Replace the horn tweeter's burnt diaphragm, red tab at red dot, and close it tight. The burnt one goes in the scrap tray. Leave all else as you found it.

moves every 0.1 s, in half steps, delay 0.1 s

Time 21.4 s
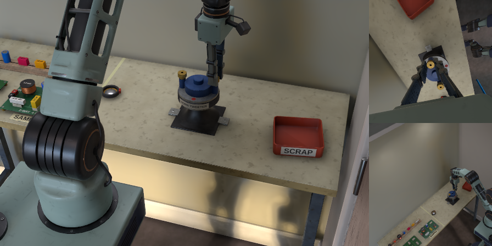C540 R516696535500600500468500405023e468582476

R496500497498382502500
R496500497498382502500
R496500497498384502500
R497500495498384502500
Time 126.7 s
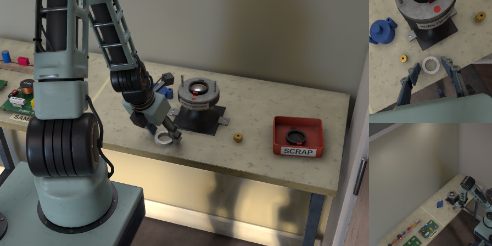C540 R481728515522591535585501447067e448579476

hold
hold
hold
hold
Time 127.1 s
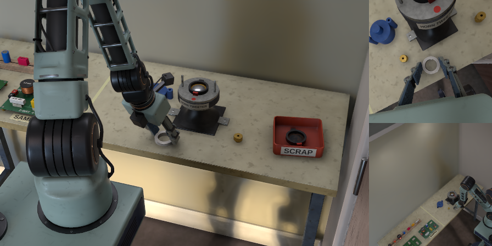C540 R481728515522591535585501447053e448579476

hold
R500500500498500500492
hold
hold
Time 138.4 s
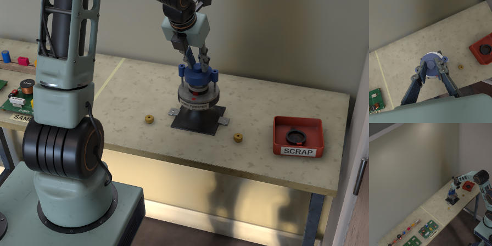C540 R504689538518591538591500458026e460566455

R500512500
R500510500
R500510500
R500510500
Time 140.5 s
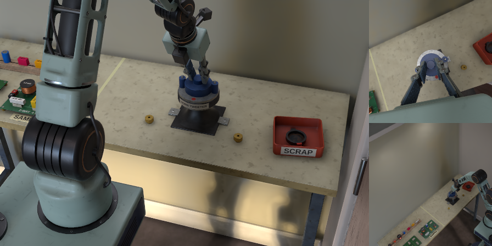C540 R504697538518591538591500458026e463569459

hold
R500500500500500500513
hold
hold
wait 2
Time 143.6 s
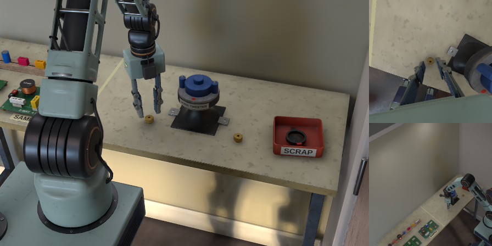C540 R470724535500600500593500536037e459585482

R500522502
R500512500
hold
hold
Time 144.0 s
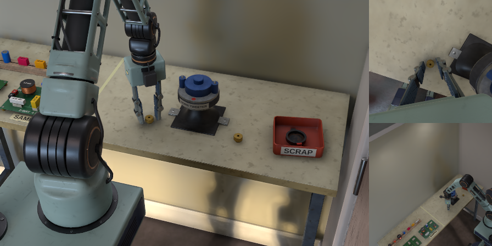C540 R470727535500600500593500536037e459587483

R500500500500500500480
hold
hold
hold
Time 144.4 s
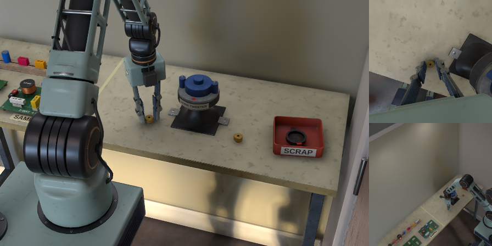C540 R470727535500600500593500536024e459587483

hold
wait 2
R500500500500500500490
hold
hold
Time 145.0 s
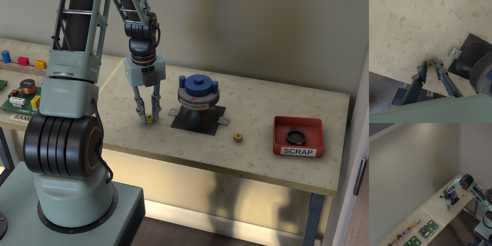C540 R470728535500600500593500536023e459587483

hold
hold
R500488500
R500474500500494500500
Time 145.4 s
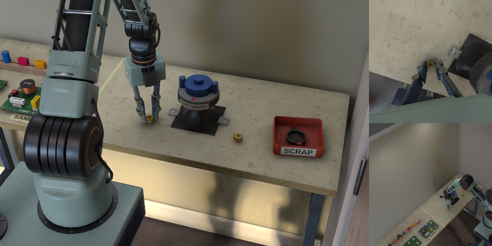C540 R470727535500600500593500536023e459586483

R500456500500464500500
R500444498500432500500
R504438501500414500500
R506434501500408500500
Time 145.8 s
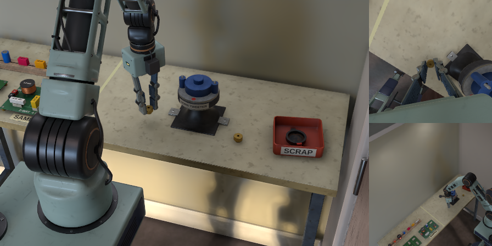C540 R470717535500600500575500566023e461582478

R510434502500406500500
R512434504500404500500e522478463
R517438505498408500500e521482469
R521440505498408500500e527486472
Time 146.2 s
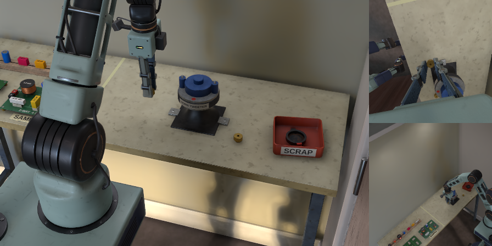C540 R472703535500600501514499599023e467576469

R533444509500404500500e532492475
R541452511500406500500
R550468514500406500500
R556482517500406500500
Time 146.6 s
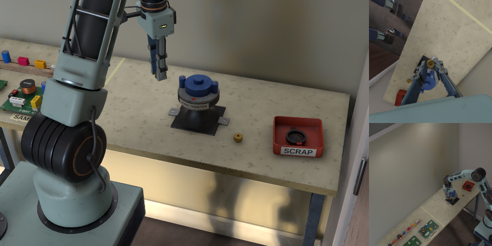C540 R481690538500600500439500579023e475574463

R560494518500410500500
R556500517500418500500
R539508512500442500500
R521512507500464500500
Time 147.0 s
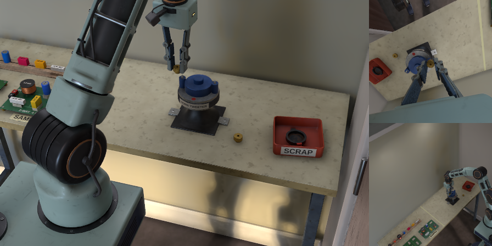C540 R493690541499600500405499533023e485580464

R508510501500484498500e516510499
Re509504497
hold
hold
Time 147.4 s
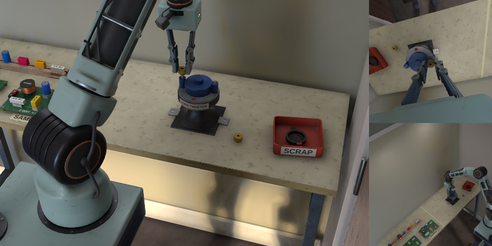C540 R494692542500600500403500526023e487581464

R500504502
R500510500
R500510500
R498508500
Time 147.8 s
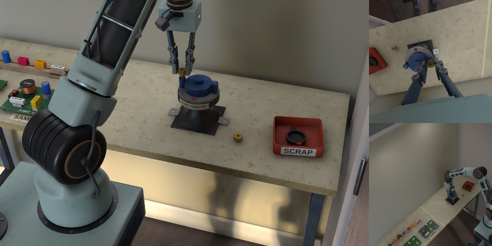C540 R494693542500600500403500526023e488582464

R500508500
R500508500
hold
hold
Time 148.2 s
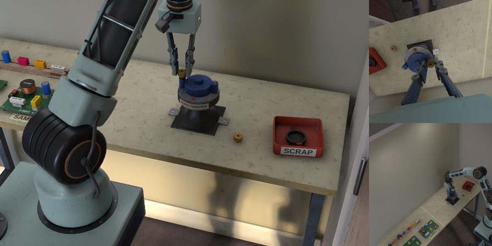C540 R494694542500600500403500526023e488582465

R500504498500510500500
R500504498500528500500
R500506498500564500500
R500506498500598500500
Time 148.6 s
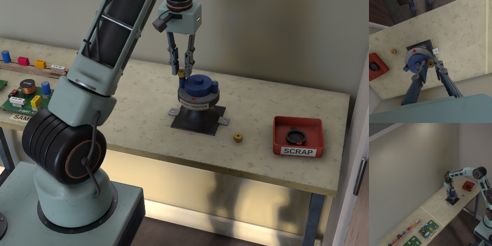C540 R494694542500600500412500548023e486581465

R500504498500616500500
R500504498500620500500
R500504498500618500500
R502504498500620500500
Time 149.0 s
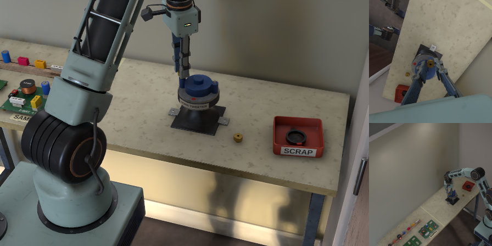C540 R493694542500600500470500595023e481580467

R502504498500620500500
R502504498500618500500
R501504496500618500500
R501504496500618500500
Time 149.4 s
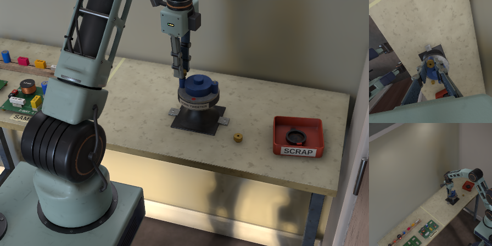C540 R494694542500600500563500578023e473579470

R501504496500620500500
R501504496500620500500
R501504496500620500500
R501504496500620500500
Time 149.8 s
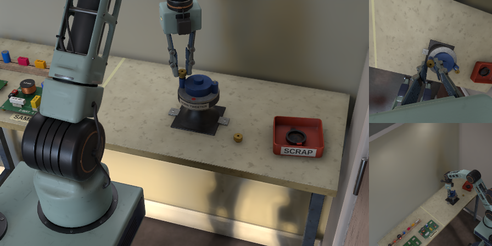C540 R494694542500600500600500500023e467578472

R501504496500620500500
R499504496500620502500
R499504496500622502500e463506516
R499504496500620502500
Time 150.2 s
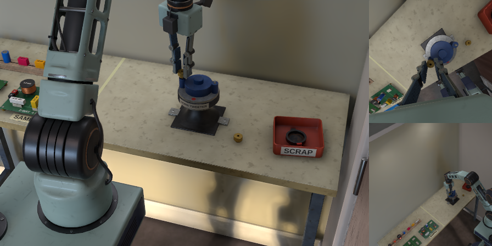C540 R494694542500600500571500429023e462579474

R498504498500616502500
R498504498500620502500
R498504498500620502500
R498504498500620502500
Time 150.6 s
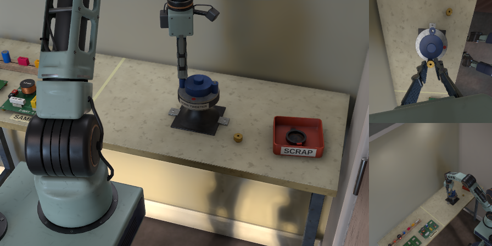C540 R494694542500600500479500402023e453581478

R498504500500618500500
R498504500500618500500
R498504500500620502500
R498504500500618502500
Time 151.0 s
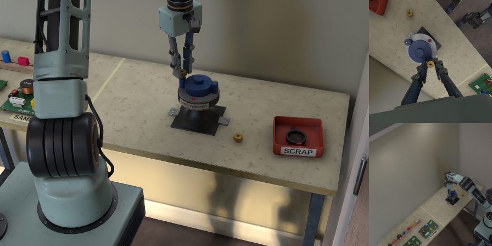C540 R494694542500600500412500453023e446583481

R500504500500620500500
R500504500500612502500
R500504502500570502500
R500504502500526500500
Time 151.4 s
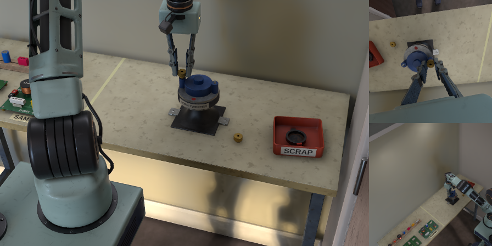C540 R494694542500600500403500524023e441586483

hold
hold
R500500500
hold
hold
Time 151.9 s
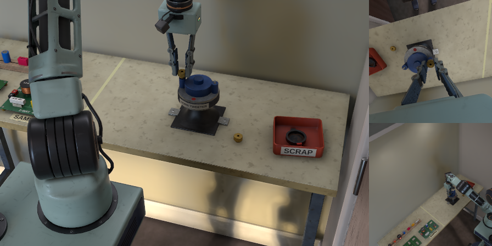C540 R494694542500600500404500527023e440586483

hold
R500502500500490502510
R500504500500472502507
R500504500500436500500
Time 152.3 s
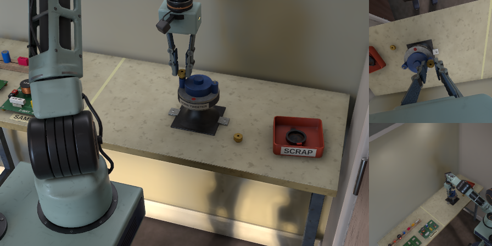C540 R494695542499600500401499517030e441586483

R502500500500402500500
R500498500500384500500
R502500502502382500500
R500500500502382500500
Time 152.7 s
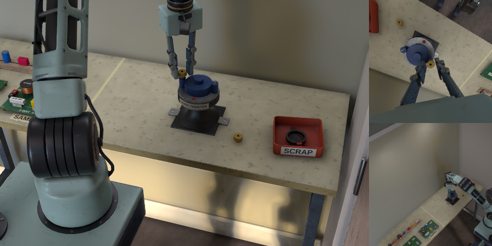C540 R494695542500600500413500451030e446584481

R500500500500382500500
R500500500500384500500
R500500500500382500500
R500500500500384500500
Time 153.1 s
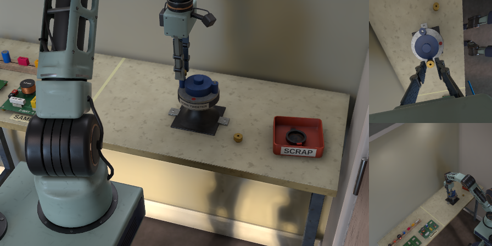C540 R494695542499600500495500400030e455580477

R500498500500384500500
R500500500500384500500
R500500500500384500500
R500500500500382500500
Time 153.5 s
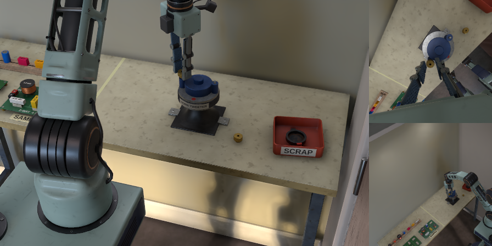C540 R494695542500600500574500433030e461579474

R500500500502382500500
R500500500500384500500
R500500500500384500500
R500500500500382500500
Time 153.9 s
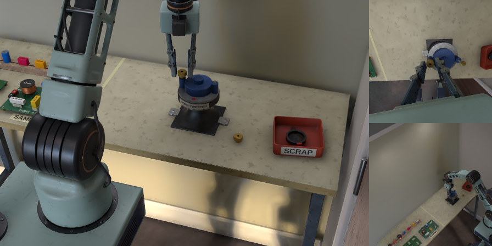C540 R494695542500600500599500514030e468578472

R500500498500382500500
R500500500500384500500
R500502500500382500500
R500500500500384500500
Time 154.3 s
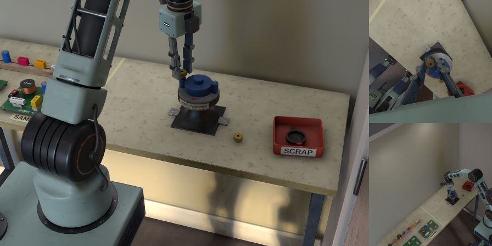C540 R494695542500600500561500579030e473579470

R500500500500382500500
R500500500500384500500
R500500500500382500500
R500500500500384500500
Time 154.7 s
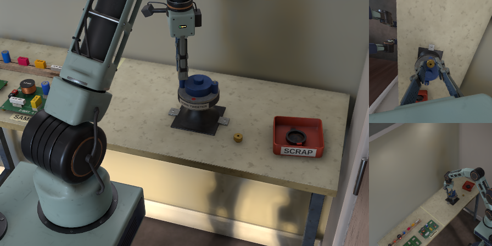C540 R494695542500600500477500597030e480580468

R500500500500382500500
R500500500500384500500e526508490
R500502500500392500500
R500502500500432500500
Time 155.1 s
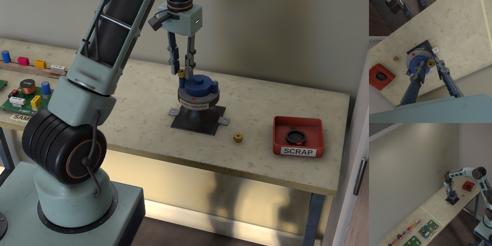C540 R494695542500600500406500535030e488582465

R500500500500476500500
hold
hold
R500500500500512500486
